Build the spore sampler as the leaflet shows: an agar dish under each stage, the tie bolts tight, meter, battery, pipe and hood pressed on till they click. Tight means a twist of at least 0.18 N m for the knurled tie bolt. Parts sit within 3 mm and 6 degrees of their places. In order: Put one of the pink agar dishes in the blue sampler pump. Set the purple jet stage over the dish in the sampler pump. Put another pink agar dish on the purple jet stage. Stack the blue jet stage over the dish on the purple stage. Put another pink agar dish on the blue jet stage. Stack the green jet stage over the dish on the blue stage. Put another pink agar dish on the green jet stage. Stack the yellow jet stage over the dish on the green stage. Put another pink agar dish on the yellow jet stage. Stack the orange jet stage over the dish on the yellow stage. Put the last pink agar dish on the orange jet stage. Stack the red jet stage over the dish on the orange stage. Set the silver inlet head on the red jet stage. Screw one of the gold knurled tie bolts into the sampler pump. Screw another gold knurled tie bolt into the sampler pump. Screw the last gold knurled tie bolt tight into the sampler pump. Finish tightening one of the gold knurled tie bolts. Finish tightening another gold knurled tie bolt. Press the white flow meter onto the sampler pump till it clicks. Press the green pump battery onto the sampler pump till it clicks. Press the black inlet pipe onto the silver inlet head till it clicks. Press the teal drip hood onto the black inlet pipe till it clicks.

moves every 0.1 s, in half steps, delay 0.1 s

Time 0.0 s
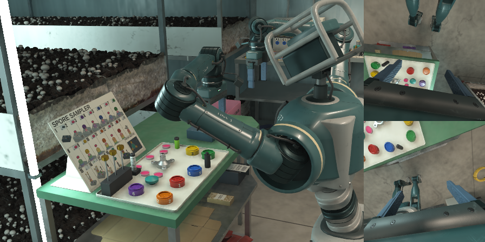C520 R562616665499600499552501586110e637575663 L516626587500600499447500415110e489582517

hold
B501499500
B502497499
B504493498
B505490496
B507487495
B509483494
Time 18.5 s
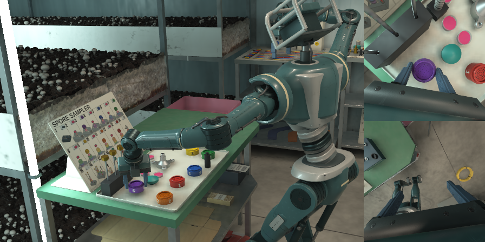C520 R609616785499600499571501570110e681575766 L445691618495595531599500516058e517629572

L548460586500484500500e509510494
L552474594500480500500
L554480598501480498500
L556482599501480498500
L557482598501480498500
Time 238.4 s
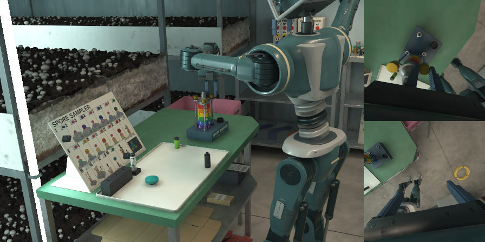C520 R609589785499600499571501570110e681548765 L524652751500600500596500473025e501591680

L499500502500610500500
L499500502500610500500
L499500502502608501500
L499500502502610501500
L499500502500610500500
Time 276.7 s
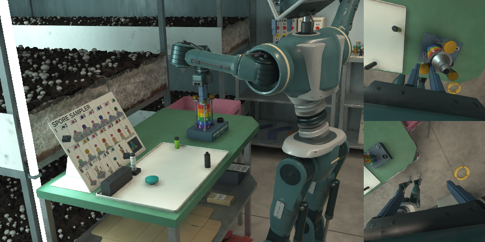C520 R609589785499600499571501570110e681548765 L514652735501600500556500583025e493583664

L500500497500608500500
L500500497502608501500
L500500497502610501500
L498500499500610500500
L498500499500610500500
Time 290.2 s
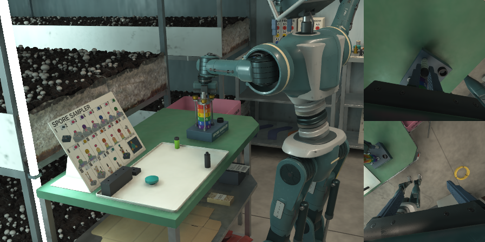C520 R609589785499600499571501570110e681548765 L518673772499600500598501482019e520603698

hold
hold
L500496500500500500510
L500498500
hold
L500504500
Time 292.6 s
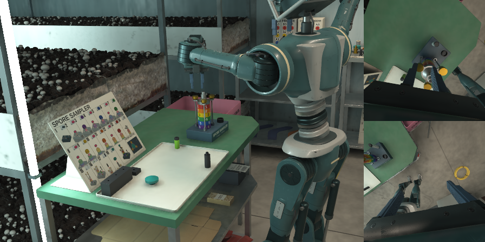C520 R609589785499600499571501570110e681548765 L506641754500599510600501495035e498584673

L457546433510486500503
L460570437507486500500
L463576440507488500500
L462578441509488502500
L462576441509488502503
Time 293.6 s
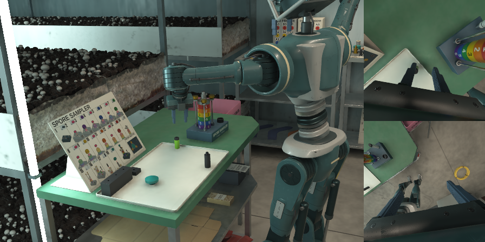C520 R609589785499600499571501570110e681548765 L485672721494596527598501519041e486598633

L483536472504494501500
L492516487
hold
hold
L499500502
hold
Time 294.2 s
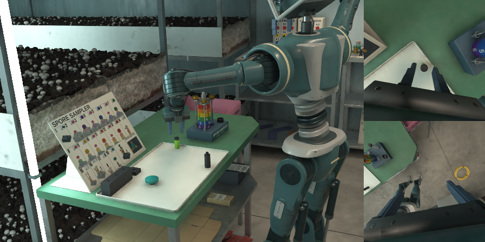C520 R609589785499600499571501570110e681548765 L481681714492595530597500524041e487601627

L500500500
hold
hold
L501512498500500500488
L503522500
L503530500500502497500
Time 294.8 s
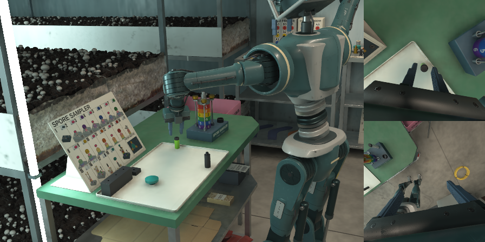C520 R609589785499600499571501570110e681548765 L481682714492595530597500524032e487601627

L500528500
L501528498500500500500
L500522500
L500514500
hold
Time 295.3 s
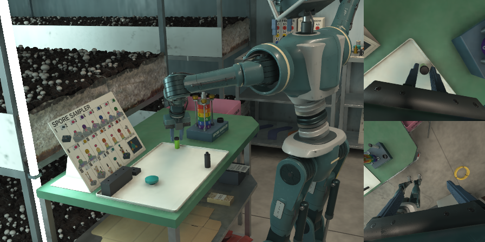C520 R609589785499600499571501570110e681548765 L482689714493595530597500523029e487604629

hold
L500500500500500500471
hold
hold
hold
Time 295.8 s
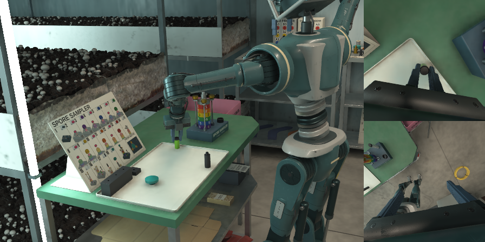C520 R609589785499600499571501570110e681548765 L482689714493595530597500523021e487605629

hold
hold
L502480501
L506460505500498500500
L518438516500490500500
L531426526500482500500
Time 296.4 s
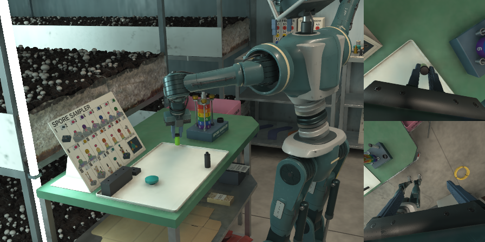C520 R609589785499600499571501570110e681548765 L483684715493595530597500525021e487603628

L541416536500478500500e496464525
Re500506503 L546412539500476500500e497460538
L547412540500474500500e499460544
L548412539498474499500
L547410540501474498500
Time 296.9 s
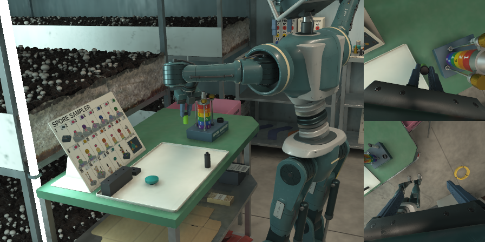C520 R609589785499600499571501570110e681548765 L493661724486595528589500545021e486595635

L547410540501474498500
L547414540500474500500
L550418540500472500500
L555426544500470500500
L560436550500468500500e530454577
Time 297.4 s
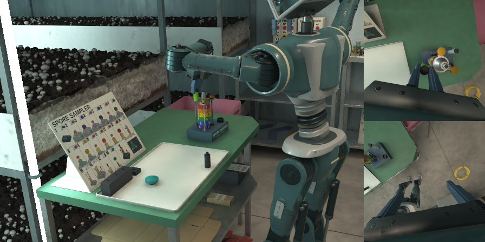C520 R609589785499600499571501570110e681548765 L506639735480595524576500566021e489584650

L565462554500466500500e539464589
L568488556500464500500e543480590
L568514556500464500500e547496590
L566532555501464498500
L561556548501468498500
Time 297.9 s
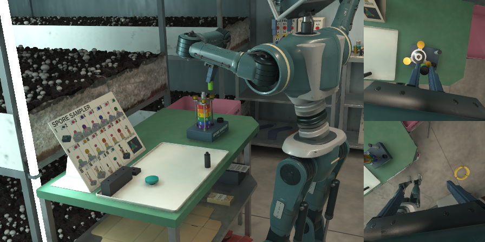C520 R609589785499600500571501570110e681548765 L524634749473595515551500586021e499577673

L552576541500472500500
L539594532500478500500
L529600524501484498500
L524600518501488498500
L522592517502490501500
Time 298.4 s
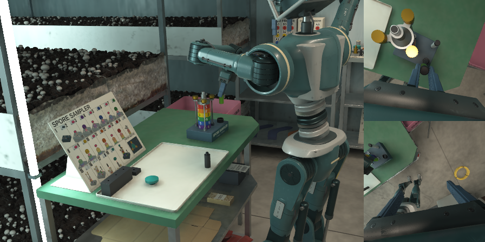C520 R609589785499600500571501570110e681548765 L535656758471595509531500595021e510587689

L518572513502492501500
L511548508500494500500
L505524504
hold
hold
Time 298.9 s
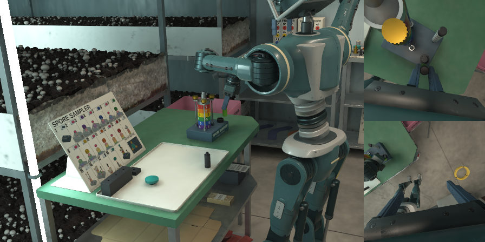C520 R609589785499600499571501570110e681548765 L539670760471595508526500596021e515597695

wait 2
L485500504
L470504507
L471510506
L482514504
L490514503
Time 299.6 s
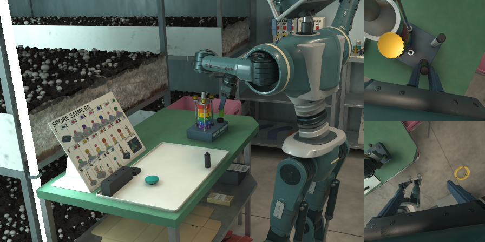C520 R609589785499600499571501570110e681548765 L534671761471595508526500596021e514598694

L496516502
L500516500
L500514500
L500512500
L498514499
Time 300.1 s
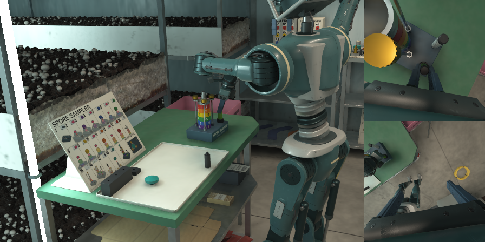C520 R609589785499600499571501570110e681548765 L533675762471595508526500596021e514600694

L498514499
hold
hold
L498522499
L497532500
L497534500
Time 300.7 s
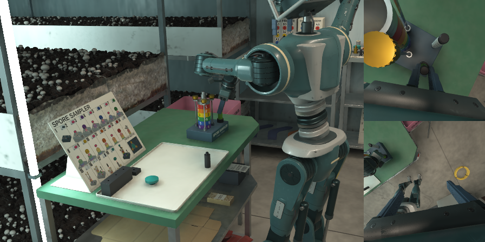C520 R609589785499600500571501570110e681548765 L533676762471595509526500596021e515601694

L494536501
L494540501
L494544501
hold
hold
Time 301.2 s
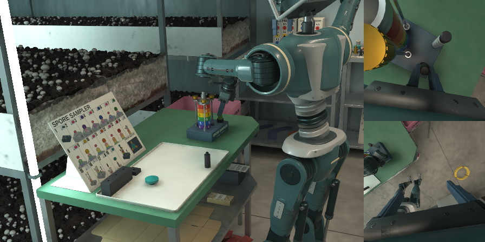C520 R609589785499600500571501570110e681548765 L533678762470595509526499596021e515603694

hold
L496522499
L497512500
L500502500
L500494500
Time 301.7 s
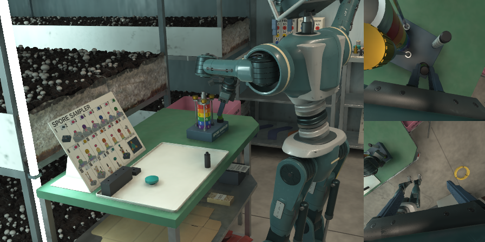C520 R609589785499600499571501570110e681548765 L533678762470595508526500596021e515602694

L500492500
hold
hold
L500496500500500500510
L500498500
hold
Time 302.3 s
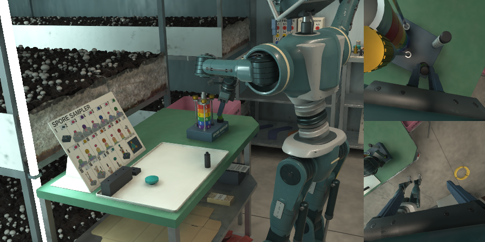C520 R609589785499600499571501570110e681548765 L533678762471595508526500596024e515602694

hold
hold
hold
L500502500
hold
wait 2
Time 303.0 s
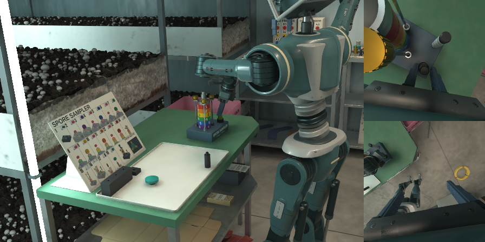C520 R609589785499600499571501570110e681548765 L533678762471595508526500596031e515602694

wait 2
L500480500
L500454500
L500424500
L501404498e492442494
L500392497e493434492
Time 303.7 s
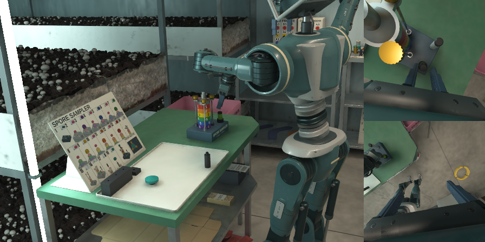C520 R609589785499600499571501570110e681548765 L533667762471595508527500596031e514597694

L497392490500508500503
L485414466500530500500
L471444438500550500500
L463476415500566500500
L463494402499574502500
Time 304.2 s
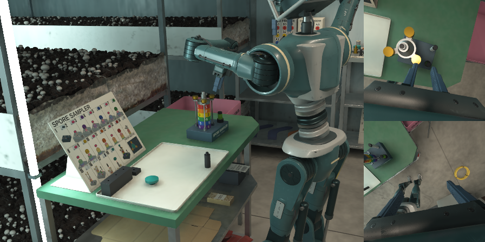C520 R609589785499600499571501570110e681548765 L529645753473595516550500586034e505583684

L465506399497574500500
L469512397497572500504
L474526398498568499500
L477540398500564500500
L480548400499562502500e483526372
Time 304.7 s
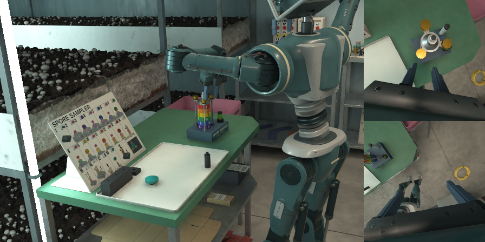C520 R609589785499600499571501570110e681548765 L521648726489595529593500538038e489585650

L483552400497562500500
L484550401499560502500
L484550398500558500504
L485548396500556500500
L488550396497556500500
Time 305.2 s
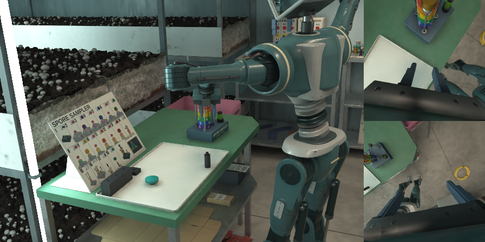C520 R609589785499600499571501570110e681548766 L516661700505595531599500485042e488592616

L491548396497556500500
L491546396499554502500
L492544397500552500500
L494540401500550500503
L495532424499540502500
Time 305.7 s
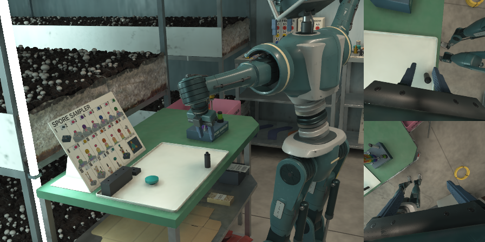C520 R609589785499600499571501570110e681548766 L514673672519595525580500440042e501597588

L495522446497526500500
L498512473498514499500
hold
L500500500
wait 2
L500516500499500502486
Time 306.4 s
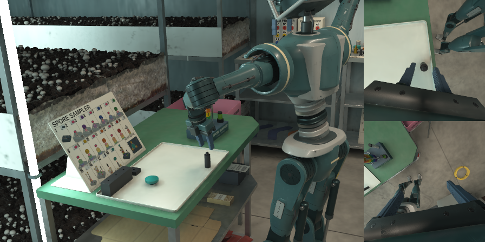C520 R609589785499600499571501570110e681548765 L513677662523595521569500428045e508597581

L500532497
L501542496
L500540497
L500538500
L500532500
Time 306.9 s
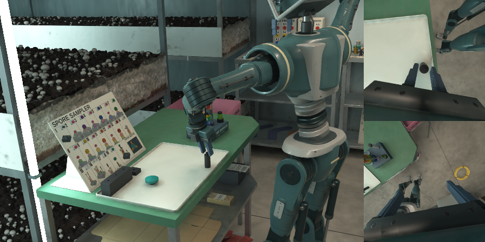C520 R609589785499600499571501570110e681548765 L513685662522595521569500428031e505598583

L500520500
hold
hold
L500498500502500501469
hold
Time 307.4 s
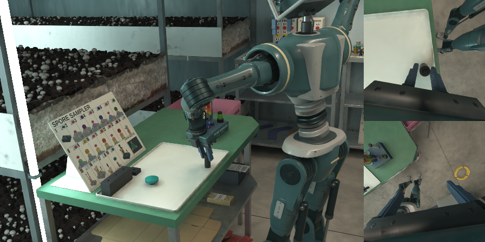C520 R609589785499600499571501570110e681548765 L513689662522595521569500428031e504599585

L500500500500500500500
hold
hold
hold
L499480504
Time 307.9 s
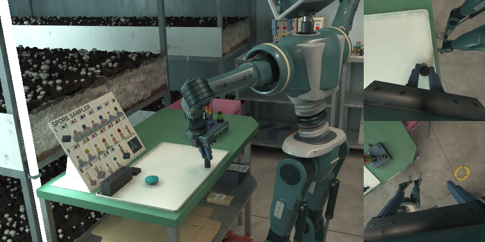C520 R609589785499600499571501570110e681548765 L513689662522595521569500428022e504598585

L499460512
L500446537
L500442567
L500438587e451492566
L498436593e448482576
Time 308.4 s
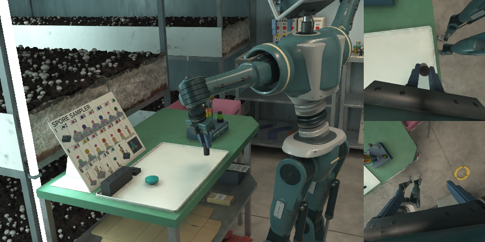C520 R609589785499600500571501570110e681548765 L513677672522595521569500428022e502598588

L498436593500498500500
L499438592
L499436592
L499436592
L498436593
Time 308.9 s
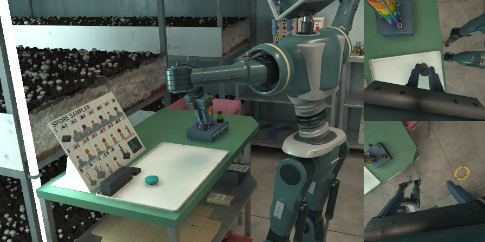C520 R609589785499600500571501570110e681548765 L513660696522595521569500428022e490593609

L498438593
L499436592503498500500e492468584
L499436592e499462584
L496436592e504468585
L497438590e508476586
